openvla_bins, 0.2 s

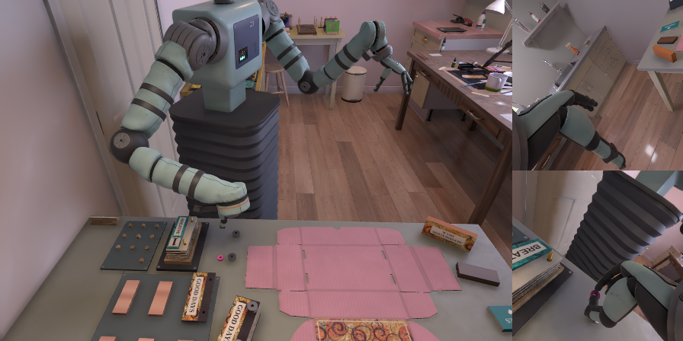R -96 150 924, -18 81 56, 5 -56 82, 4, tips 14 26 90, 15 49 92, 5 37 55. L 467 -277 1096, 2 82 57, -92 -21 34, 81, tips 13 10 103, 18 -89 104, 3 -90 105. Base. Camera 1519, -3 -82 -57

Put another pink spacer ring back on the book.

106 110 117 128 128 128 0 128 128 128 128 128 128 128 128 128 128 128 128 128 128 128 255 128 128 128 128 128 128 128 128 128 128 128 128
